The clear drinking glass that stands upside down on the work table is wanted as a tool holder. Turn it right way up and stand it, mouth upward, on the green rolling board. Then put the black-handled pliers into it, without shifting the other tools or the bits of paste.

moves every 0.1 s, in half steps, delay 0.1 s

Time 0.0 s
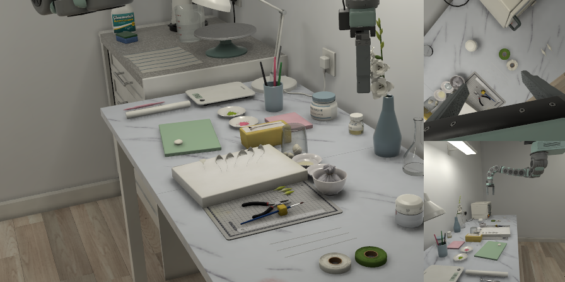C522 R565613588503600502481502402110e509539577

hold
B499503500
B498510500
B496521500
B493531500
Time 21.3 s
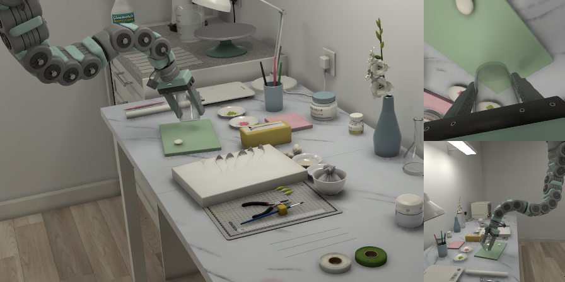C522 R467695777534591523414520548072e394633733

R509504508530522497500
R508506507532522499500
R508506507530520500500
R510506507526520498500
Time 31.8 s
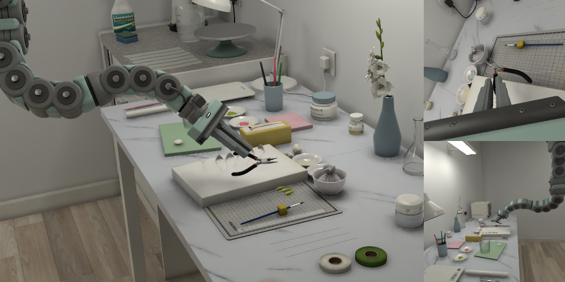C522 R507678665574565483443547433008e399638667

R489476568536534495500
R487474568536536495500
R488472570535536493500
R487476568535536496500e503494593
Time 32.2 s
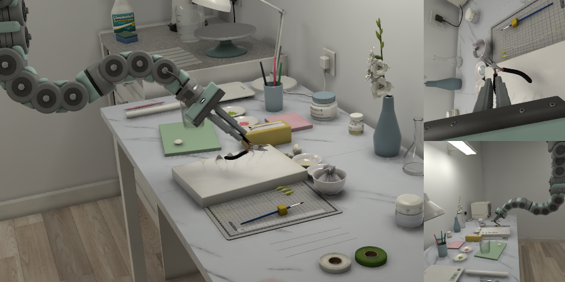C522 R504672679572566481432564465008e399639685

R488476570535534496500
R486474571534534495500
R485476569534536495500
R488474570535536493500
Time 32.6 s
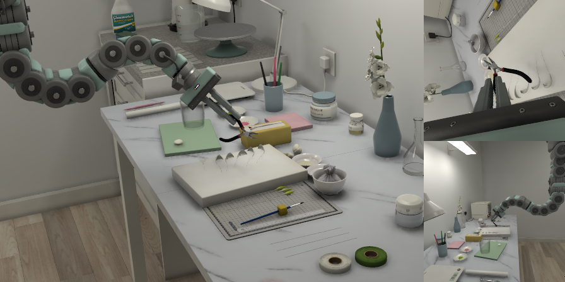C522 R501667694570569480430571500008e399636703

R489472568535536493500
R484476568535534496500
R478484567535534496500e486474574
R470490563535536493500e475476569
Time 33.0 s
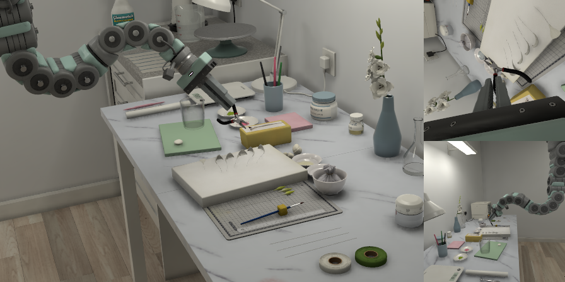C522 R498662708567571480437569536008e397631719

R465496562535536493500e467478563
R464498562534534495500
R464498562535534496500
R463496561536536495500
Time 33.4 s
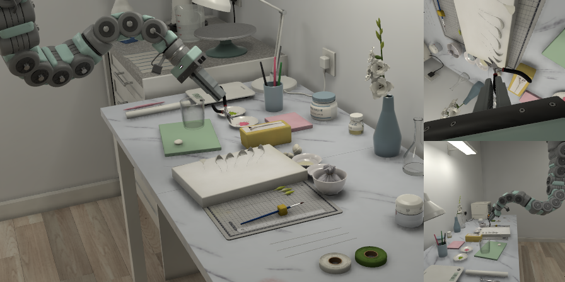C522 R491661721566573481454558567008e390626731

R465498559535536493500
R464498562535536493500
R464498562536534495500
R464498562536534495500
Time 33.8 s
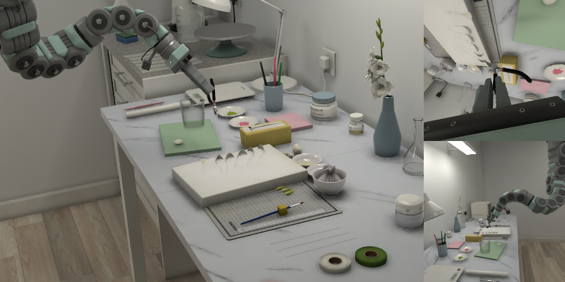C522 R483661734564575484478539589008e382622739

R463498561534534495500
R463498563534536495500
R464498562536536495500
R466496561536534495500e465478524
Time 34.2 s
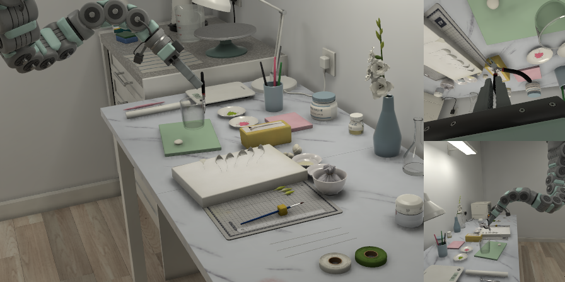C522 R475660748563576486503515599008e375618746

R463496561535534493500e464480522
R463498561535536493500e467484520
R463500561536536495500
R465498559536534495500
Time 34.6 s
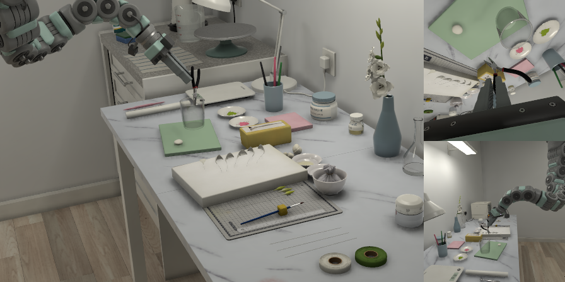C522 R467659761564576490529488595008e369614750

R465496557534532495500
R471496547528528497500
R481498535520520497500
R490498520513512497500
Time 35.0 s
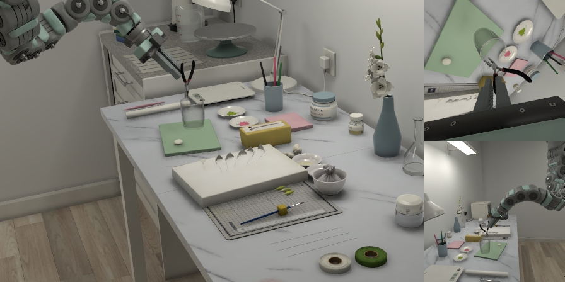C522 R461659772564576493548467582008e364613753

hold
hold
R501500502
hold
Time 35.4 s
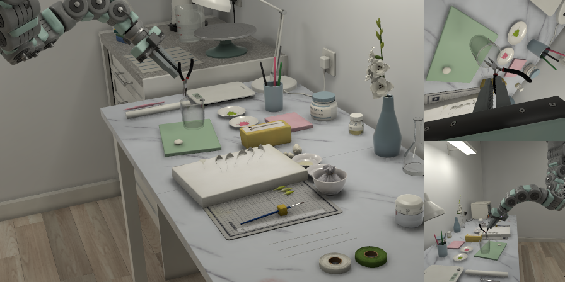C522 R460659773565576493550464578008e364613753

R500504500
R500514500
R500528500
R500542500
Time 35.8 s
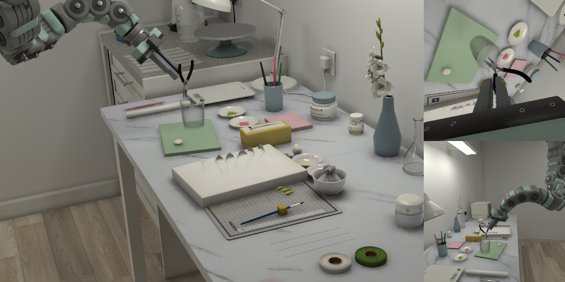C522 R460662774565576493550464579008e364615752

R499554498
R502558499
R502554499
R500548500
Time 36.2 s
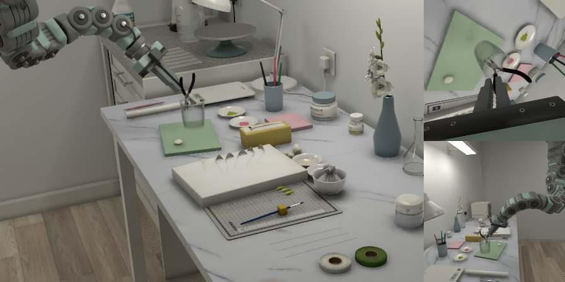C522 R460674773565576493550464579008e366621749

R497538500
R499526498
R500516500
R502510499
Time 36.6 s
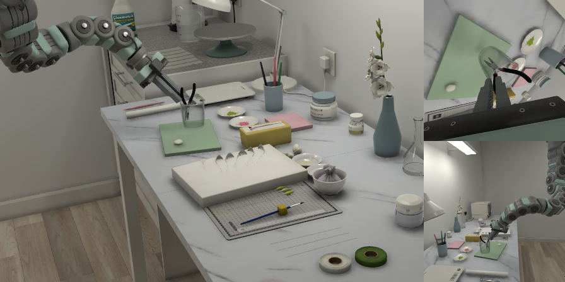C522 R460680773565576493550464579008e366625747

hold
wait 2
R501500502
R501500502500500500510
R500500500500500500506
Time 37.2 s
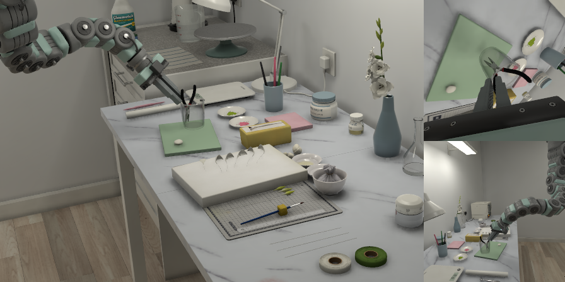C522 R460681773565576493550464579008e366625747

hold
hold
hold
hold
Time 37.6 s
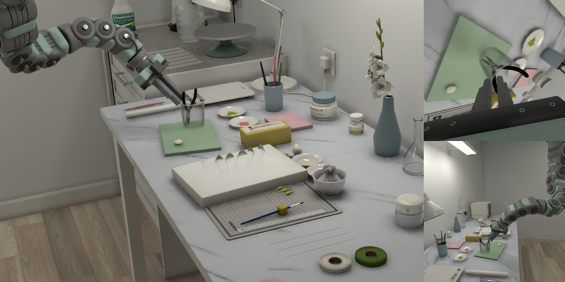C522 R460681773565576493550464579014e366625747

R498498501500500500512
R498494501
R494490502
R488482501
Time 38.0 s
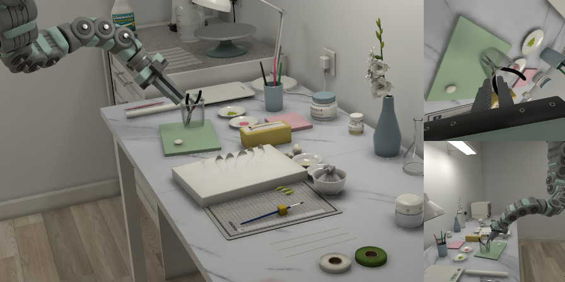C522 R460680773565576494550464579019e366624747

R478472501
R467460503e467474510
R455450504500502500534
R445440507
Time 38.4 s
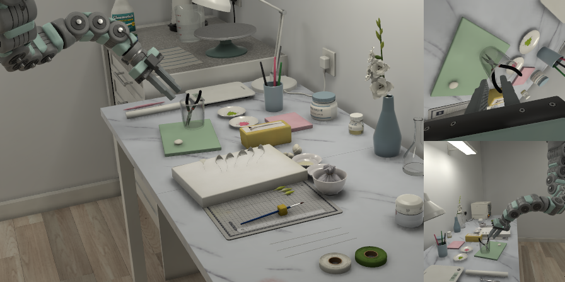C522 R454673774565576494550464578030e359619749

R442436506
R452448506
R467466503497500500500
R486482501
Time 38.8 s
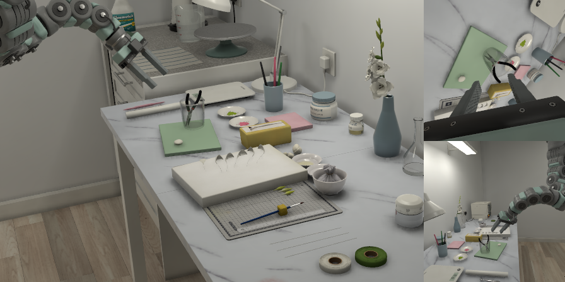C522 R443661775565576494550463578060e350613749

hold
R500500500
hold
hold
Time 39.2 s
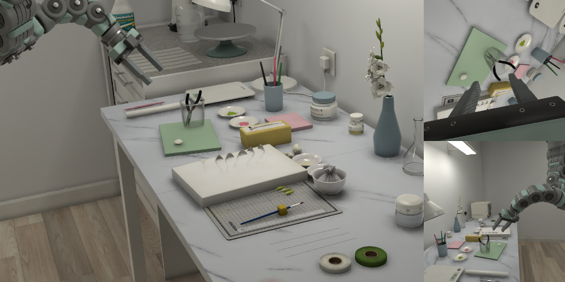C522 R442660775565576493550464579060e349613750

hold
hold
hold
hold
